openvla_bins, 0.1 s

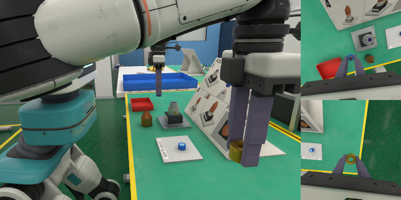R 158 87 328, 1 95 30, 8 30 -95, 39. L 38 -38 874, 2 96 28, 0 28 -96, 24. Base. Camera 1139, -1 -96 -29

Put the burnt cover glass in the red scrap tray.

128 128 128 128 128 128 50 119 129 143 128 128 128 35 128 128 128
